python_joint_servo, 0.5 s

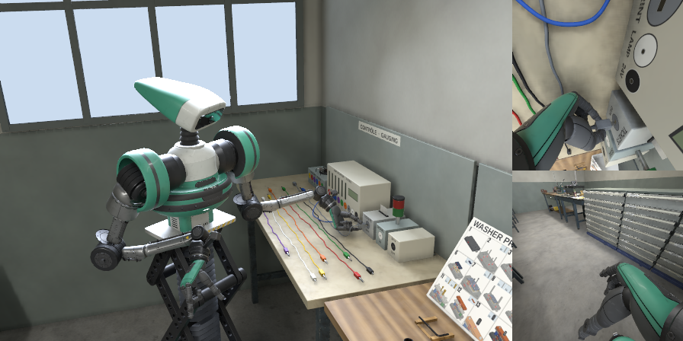R joints -29 18 -36 140 -56 -100 129, 277 -196 91, 60 0 -80, -1 -100 -1, 72, tips 15 -12 123, 15 106 124, 6 43 74, -10 40 66, -22 39 60. L joints -13 13 64 90 62 -69 121, 296 640 51, 99 12 -5, 4 6 100, 5, tips 14 -32 124, 16 -59 126, 7 -45 62, -10 -43 56, -22 -41 51. Torso joints 362. Base. Camera 1170 -859 850, -67 68 -30, 72 69 -5
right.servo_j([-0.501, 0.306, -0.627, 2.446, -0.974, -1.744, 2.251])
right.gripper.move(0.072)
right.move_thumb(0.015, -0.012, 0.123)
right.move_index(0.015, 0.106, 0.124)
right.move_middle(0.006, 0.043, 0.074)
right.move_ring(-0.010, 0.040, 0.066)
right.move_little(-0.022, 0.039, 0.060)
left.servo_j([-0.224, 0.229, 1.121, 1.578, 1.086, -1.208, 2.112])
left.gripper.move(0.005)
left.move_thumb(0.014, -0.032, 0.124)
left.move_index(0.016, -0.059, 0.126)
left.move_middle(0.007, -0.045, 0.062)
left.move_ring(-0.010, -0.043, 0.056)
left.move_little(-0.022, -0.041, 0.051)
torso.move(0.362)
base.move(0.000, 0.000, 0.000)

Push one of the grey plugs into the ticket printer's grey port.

right.gripper.move(0.071)
right.move_index(0.016, 0.106, 0.124)
right.move_little(-0.021, 0.039, 0.060)
left.servo_j([-0.213, 0.235, 1.118, 1.560, 1.080, -1.199, 2.112])
left.gripper.move(0.000)
left.move_thumb(0.017, -0.051, 0.118)
left.move_index(0.019, -0.041, 0.118)
left.move_middle(0.007, -0.044, 0.063)
left.move_ring(-0.011, -0.043, 0.056)
left.move_little(-0.021, -0.041, 0.051)
